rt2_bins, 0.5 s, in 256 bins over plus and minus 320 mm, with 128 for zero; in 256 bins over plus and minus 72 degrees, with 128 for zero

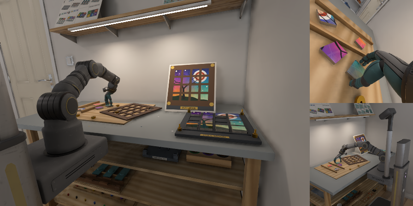R 620 221 28, 1 0 -100, 47 88 0, 57, tips 13 4 105, 18 74 105, 3 74 105. Base. Camera -321 -523 273, 91 36 -22, 35 -93 -6

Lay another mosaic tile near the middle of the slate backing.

0 128 128 128 128 128 128 104 128 130 128 128 126 128 128 126 128 128 128 128
